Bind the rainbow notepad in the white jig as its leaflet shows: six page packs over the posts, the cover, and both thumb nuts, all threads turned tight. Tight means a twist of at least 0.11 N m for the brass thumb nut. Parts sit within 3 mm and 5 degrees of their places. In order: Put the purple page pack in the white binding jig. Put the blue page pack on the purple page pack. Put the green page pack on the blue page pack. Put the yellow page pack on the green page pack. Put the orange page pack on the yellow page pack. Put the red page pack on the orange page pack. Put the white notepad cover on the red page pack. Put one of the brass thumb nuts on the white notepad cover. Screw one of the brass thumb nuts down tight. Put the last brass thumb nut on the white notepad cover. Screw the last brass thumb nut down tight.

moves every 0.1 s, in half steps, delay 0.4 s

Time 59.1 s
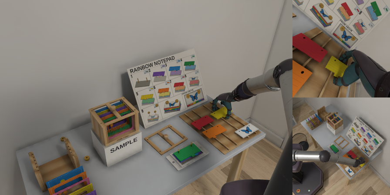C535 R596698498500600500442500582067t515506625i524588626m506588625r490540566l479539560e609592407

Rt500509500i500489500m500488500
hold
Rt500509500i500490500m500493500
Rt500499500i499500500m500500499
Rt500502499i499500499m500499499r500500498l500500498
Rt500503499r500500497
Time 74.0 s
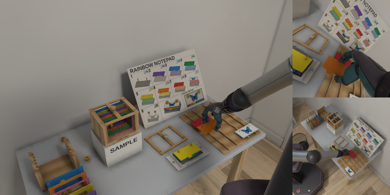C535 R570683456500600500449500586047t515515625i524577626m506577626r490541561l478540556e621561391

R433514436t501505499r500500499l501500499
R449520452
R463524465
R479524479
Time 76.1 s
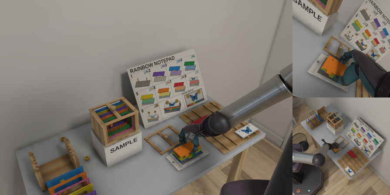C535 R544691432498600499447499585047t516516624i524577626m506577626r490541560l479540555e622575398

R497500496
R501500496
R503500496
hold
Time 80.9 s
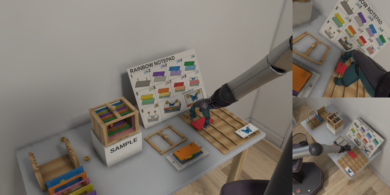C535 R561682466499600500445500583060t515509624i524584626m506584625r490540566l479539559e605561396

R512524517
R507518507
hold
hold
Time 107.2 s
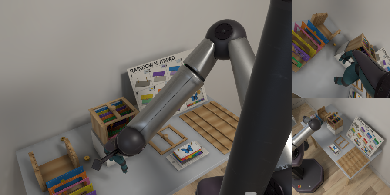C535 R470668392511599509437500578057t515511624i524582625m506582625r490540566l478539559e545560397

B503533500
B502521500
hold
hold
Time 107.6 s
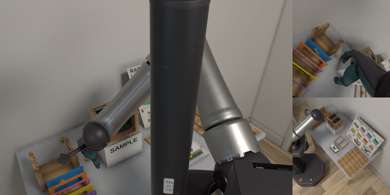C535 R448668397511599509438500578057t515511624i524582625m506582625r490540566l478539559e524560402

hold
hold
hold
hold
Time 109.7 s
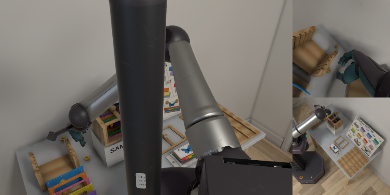C535 R435674423511599508438500578029t515526624i523569625m506570625r490540566l479539559e519569408

Rr500500499
hold
R502504500
R504514499
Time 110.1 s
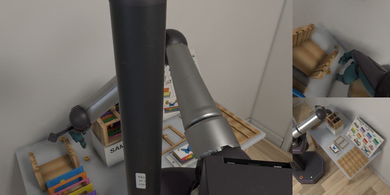C535 R435676424511599509438500578035t515521624i523571626m506572625r490540567l479539560e518570409

R506530501
R506546501
R506558501
R506564501e488550516
R506564501e490550515
R506560501e492550515
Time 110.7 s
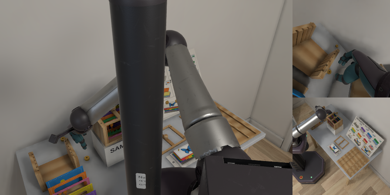C535 R435679425511599509438500578036t515521624i523571626m506572625r490540566l479539560e517573410

R506552499
R504542499
R504532499
R504524499
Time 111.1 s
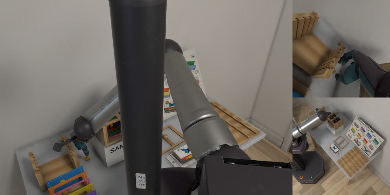C535 R436689425511599509438500578036t515521624i523571626m506572625r490540566l479539560e516579412

R504516499
R502510500
hold
hold
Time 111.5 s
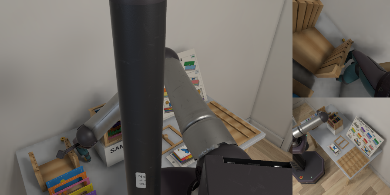C535 R436698425511599509438500578036t515521624i523571626m506572625r490540566l479539560e514586413

hold
R502500498t500506500i501493500m500494500
Rt500512500i500488500m500488500
Rt500512500i500494500
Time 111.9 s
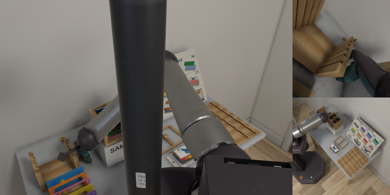C535 R437700426511599509438500578036t515521624i523571626m506572625r490540566l479539560e514587413

Rt500504500i500494500m500494500
Ri500497499m500499499
Rt501503498i500495498m500497498r500500499l500500499
Rt501505498r500500497l501500497
R502496498i500498500
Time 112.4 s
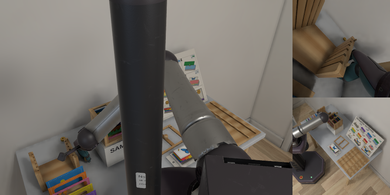C535 R436700426511599509438500578017t515531625i524563626m506562626r490540566l479539560e513587413

R502490498t500504499m500498500r500500497l501500497
R500480498r500501498
R500470498r500501498l500501498
R497452496
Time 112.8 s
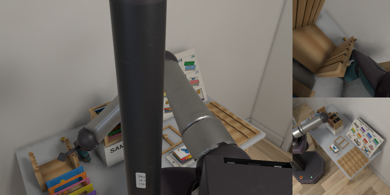C535 R437700426511599509438500578016t515530624i524560625m506561625r490540564l479539558e513587413

R497438494
R495420495e517446488
R497412494
R495408495
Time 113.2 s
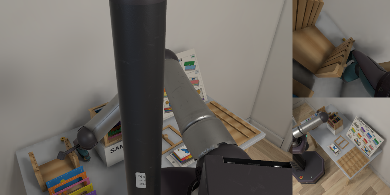C535 R436697425511599509438500578016t515530624i524561626m506562626r490541561l479540555e514584413

R495412493
R493426491
R495442493
R495464495
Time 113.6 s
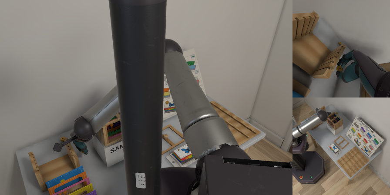C535 R436684425511599509438500578016t515530624i524561626m506562626r490541561l479540555e517574410

hold
hold
hold
hold
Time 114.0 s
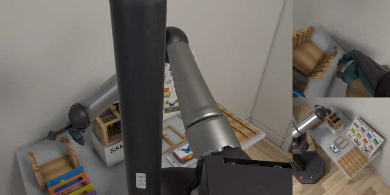C535 R434673424511599509438500578016t515530624i524561626m506562626r490541561l479540555e519567408

R510494483
R517488463
R530484440e513478492
R542484422
R554488406
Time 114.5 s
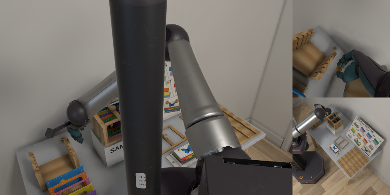C535 R434670424511599509438500578016t515530624i524561626m506562626r490541561l479540555e519566407

R567494394
R576500391
R590506401e519480489
R606510430500498500500t500505500i499497499m500497499r500501499e540482497
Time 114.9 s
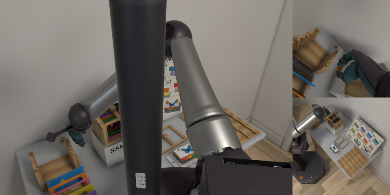C535 R439668414511599509438500578016t515530624i524561626m506562626r490541561l479540555e521561405

R618512464500494500500l500500499e567482501
R626512504498476500500t500506499e607476498
R625514532498454498500t500504499e646474493
R622512553500432498500
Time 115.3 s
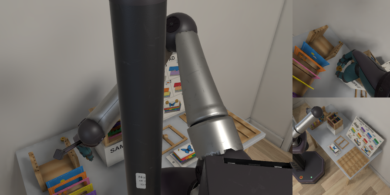C535 R452669396511599509437499578016t515530624i524561626m506562626r490541561l479540555e525556403

R619512563500418500500t500505499
R618510567500404500500
R618510569500396500500t501506498
R622512569500388500500r500500499
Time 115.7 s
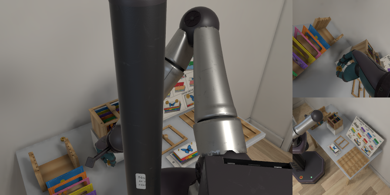C535 R470671396509599510429499570016t515530625i524560626m506561625r490542560l479540554e539553402

R624512570500384500500e612544475
R626512568500382500500t500506499
R624512566500384500500
R623512564500384500500
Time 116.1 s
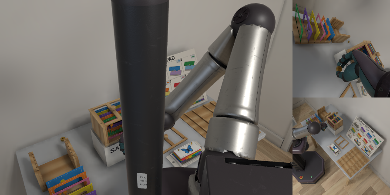C535 R492673409502599514401500516015t515530624i524560626m506561625r490542560l479540554e575552394

R625514562500386498500
R625514562500392498500
R621514559500400498500
R608514554500414498500
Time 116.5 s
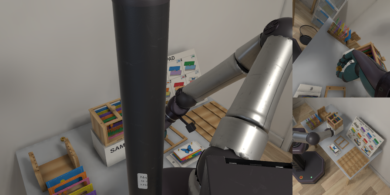C535 R510675419493599513410500457015t515530624i524560626m506561625r490542559l479540554e586559393

R593516546500430498500
R574516539500450498500
R555516531500464498500
R537512523500476500500
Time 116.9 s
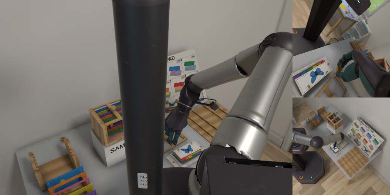C535 R534678430487599506460500408015t515530625i524560626m506561625r490542559l479540554e588571399

R524510517500486500500
R513506508500492500500t500504499
hold
Rr500500501
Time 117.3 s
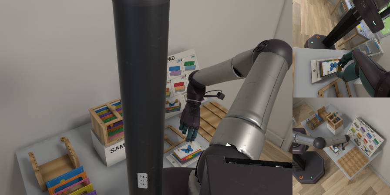C535 R546680436486599502487500401015t515531625i524560626m506561625r490542559l479540554e587575402

Rl500500501
hold
hold
R500508500
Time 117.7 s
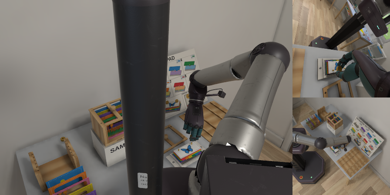C535 R549682438486599501494500400016t515530625i524560626m506561625r490542559l479540554e586578403

R500520500
R500528500
R500530498
R500524498
R502518498
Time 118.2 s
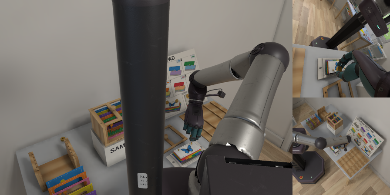C535 R549682439486599501494500400016t515530625i524560626m506561625r490542560l478540555e586578404

R502512498
R502510498
R500510498
R500510498
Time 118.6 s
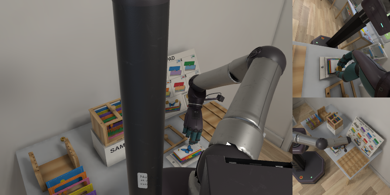C535 R549687439486599501494500400016t515530625i524560626m506561625r490542560l478540555e585581405

hold
hold
hold
Rt500503500i500499500m500499500
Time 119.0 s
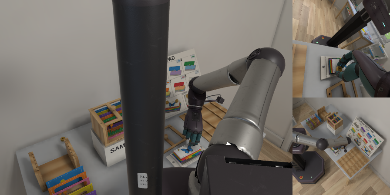C535 R549690439486599501494500400016t515530625i524560626m506561625r490542560l478540555e585583406

Rt500501500i500501500m500501500
Rt500498500i500502500m500502500
Rt500496500i500504500m500504500
Rt500493500i500508500m500507500r500500501l500500501
Rt500496500r500499503l500500502
Rr500498503
Rt500501500i500501500r500499503l500500502
hold
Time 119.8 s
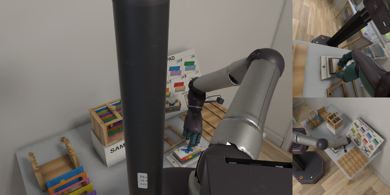C535 R549690439486599501494500400022t515527625i524563626m506564625r490542560l478540555e585583406

Rr500500502l500500502
R498498500501500492500
R496496501499500476500l501499502
R494496501498500472500r500500501l501499501
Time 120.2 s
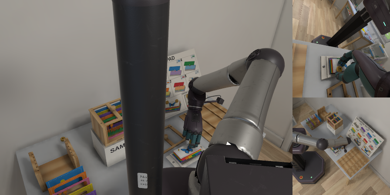C535 R549690439486599501494500400030t515524625i524569626m506569625r490540564l478540558e585583406

R494496501499500478500
hold
hold
R502498498
hold
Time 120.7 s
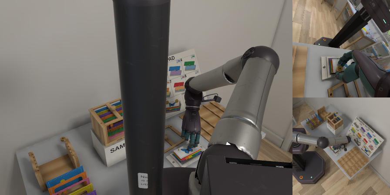C535 R549690439497600500494500400029t515525625i524569626m506569625r490540566l479539560e580581408

Rt500507500i500495500m500495500
hold
Rt500507500i500494500m500495500
Rt500505500i500494500m500495500
Rt501504498i500499499m500499499
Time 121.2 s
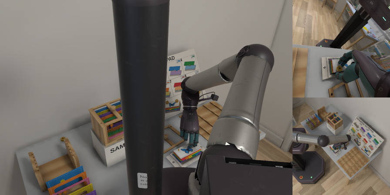C535 R549690439500600500494500400029t515525625i524569626m506569625r490540566l479539560e579581409

Rt501508497i499498498m500498498r500501498l500500498
R500500498500502500500t501512496i499496498m500496498r500500497
R500500498500516500500t501511497l501500497
R500502498500536500500r500500497
